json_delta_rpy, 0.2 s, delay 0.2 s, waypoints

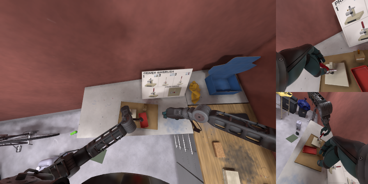R 329 -191 271, 0 1 -100, 12 99 1, 21, tips 15 29 124, 23 65 125, 6 65 125, -10 40 66. L 346 97 165, 0 -1 -100, -88 -47 0, 22, tips 15 -28 124, 24 -64 125, 6 -67 125, -10 -41 60. Base. Head 6 69. Camera 216 6 971, 36 4 -93, 11 -99 0

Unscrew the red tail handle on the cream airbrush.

{"right": {"position": {"x": 0.5, "y": -0.3, "z": 0.5}, "rotation": {"roll": -0.2, "pitch": 0.0, "yaw": -0.8}, "thumb": {"thumb_x": -0.4, "thumb_y": -0.3, "thumb_z": -0.2}, "index": {"index_x": 0.0, "index_y": 0.1, "index_z": 0.0}, "middle": {"middle_x": 0.0, "middle_y": 0.2, "middle_z": 0.1}, "ring": {"ring_x": 0.0, "ring_y": 0.0, "ring_z": 0.1}}, "left": {"position": {"x": -2.1, "y": -0.2, "z": 0.0}, "rotation": {"roll": -0.1, "pitch": -0.4, "yaw": -56.2}, "grip": 0.24, "thumb": {"thumb_x": 0.6, "thumb_y": 0.2, "thumb_z": 1.0}, "index": {"index_x": -0.1, "index_y": -0.8, "index_z": 0.7}, "middle": {"middle_x": 0.0, "middle_y": 1.1, "middle_z": -0.1}, "ring": {"ring_x": 0.0, "ring_y": 1.0, "ring_z": 5.0}}, "base": {"forward": -0.1, "left": -0.3, "turn_left": 0.0}, "head": {"pan": 0.2, "tilt": -0.1}}
